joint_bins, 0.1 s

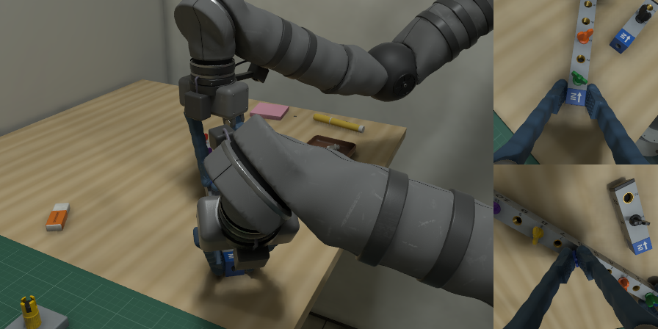R joints 46 -1 -15 69 128 152 -92, 631 -147 845, 0 0 -100, -70 71 0, 4. L joints 45 13 -35 68 95 -101 -29, 624 24 820, 2 -59 -81, -100 -4 0, 24. Camera 686 507 1207, -14 -88 -46, -99 15 1

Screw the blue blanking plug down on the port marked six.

127 122 138 128 114 129 162 0 128 128 128 128 128 128 128 0
